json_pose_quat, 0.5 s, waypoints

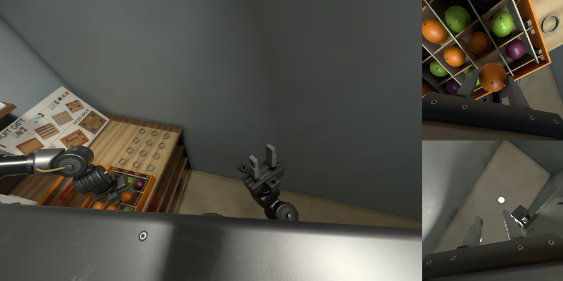R 286 -109 482, 18 30 94, -56 82 -15, 40. L 251 398 121, 0 0 -100, 57 -82 0, 53. Base. Camera 121 4 781, 56 3 -83, 5 -100 0
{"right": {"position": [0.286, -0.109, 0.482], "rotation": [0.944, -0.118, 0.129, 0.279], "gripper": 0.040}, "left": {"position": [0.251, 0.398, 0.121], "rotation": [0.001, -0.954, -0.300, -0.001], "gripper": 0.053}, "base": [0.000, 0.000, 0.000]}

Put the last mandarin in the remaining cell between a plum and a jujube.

{"left": {"position": [0.251, 0.397, 0.079], "gripper": 0.045}}
